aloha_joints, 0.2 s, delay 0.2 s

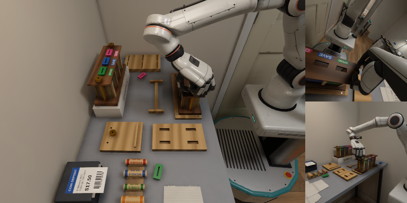R joints -13 27 79 -38 140 152, 504 143 131, -3 1 -100, -97 22 3, 9, tips 24 45 154, 25 87 156, 9 64 89, -14 61 79, -31 59 72. Torso joints 377. Base. Camera 609 645 620, 9 -67 -73, -99 -10 -3
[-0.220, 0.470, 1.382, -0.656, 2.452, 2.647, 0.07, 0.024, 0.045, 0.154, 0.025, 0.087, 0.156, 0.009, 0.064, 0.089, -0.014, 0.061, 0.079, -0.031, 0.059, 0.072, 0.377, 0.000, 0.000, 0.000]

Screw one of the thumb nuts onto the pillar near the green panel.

[-0.220, 0.469, 1.384, -0.649, 2.448, 2.660, 0.11, 0.024, 0.041, 0.154, 0.025, 0.089, 0.156, 0.009, 0.063, 0.090, -0.015, 0.061, 0.079, -0.030, 0.059, 0.073, 0.377, 0.000, 0.000, 0.000]
